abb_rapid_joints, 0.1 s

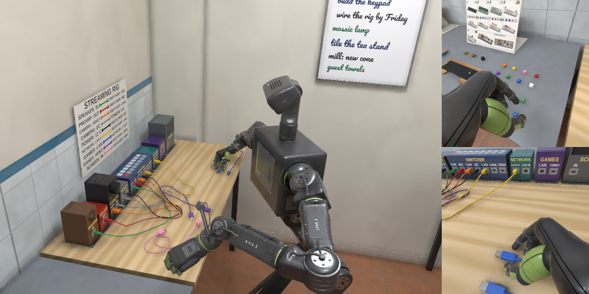R joints -45 38 74 53 106 -82 -42, 65 -662 823, 34 53 -78, 83 -56 -1, 14, tips 15 27 124, 15 67 125, 6 44 74, -10 40 66, -21 39 60. L joints 59 70 -67 126 45 -57 92, 473 215 982, 16 -46 -87, -95 -31 -1, 10, tips 15 -29 124, 15 -65 126, 6 -43 74, -10 -40 66, -21 -39 59. Torso joints 443. Base. Camera 630 1159 1826, -27 -87 -42, -96 28 4
T_ROB_R: MoveAbsJ [-44.8,37.7,73.5,53.1,105.6,-81.8,-41.8], vmax, fine, tool0;
T_ROB_R: g_MoveTo 13.9;
T_ROB_R: Set_thumb [14.9,26.6,124.2];
T_ROB_R: Set_index [15.3,67.4,125.3];
T_ROB_R: Set_middle [6.4,43.7,73.9];
T_ROB_R: Set_ring [-10.1,40.5,66.1];
T_ROB_R: Set_little [-21.5,39.1,59.7];
T_ROB_L: MoveAbsJ [59.3,70.2,-67.3,126.3,44.9,-56.6,91.8], vmax, fine, tool0;
T_ROB_L: g_MoveTo 10.2;
T_ROB_L: Set_thumb [15.1,-28.9,124.0];
T_ROB_L: Set_index [15.3,-64.8,125.9];
T_ROB_L: Set_middle [6.1,-43.4,73.9];
T_ROB_L: Set_ring [-9.9,-40.3,65.9];
T_ROB_L: Set_little [-21.5,-38.7,59.3];
Set_torso [443.0];
Set_base [0.0,0.0,0.0];

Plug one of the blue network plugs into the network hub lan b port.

T_ROB_R: MoveAbsJ [-43.4,37.7,72.6,51.4,105.0,-81.1,-43.4], vmax, fine, tool0;
T_ROB_R: Set_thumb [15.1,26.5,124.2];
T_ROB_R: Set_index [15.2,67.5,125.3];
T_ROB_R: Set_middle [6.3,43.7,74.0];
T_ROB_R: Set_ring [-10.2,40.2,65.5];
T_ROB_R: Set_little [-21.2,39.1,59.7];
T_ROB_L: g_MoveTo 9.8;
T_ROB_L: Set_thumb [14.4,-29.5,124.0];
T_ROB_L: Set_index [15.1,-64.5,125.9];
T_ROB_L: Set_middle [5.9,-42.8,73.4];
T_ROB_L: Set_ring [-9.9,-40.3,65.1];
T_ROB_L: Set_little [-21.3,-38.6,59.2];
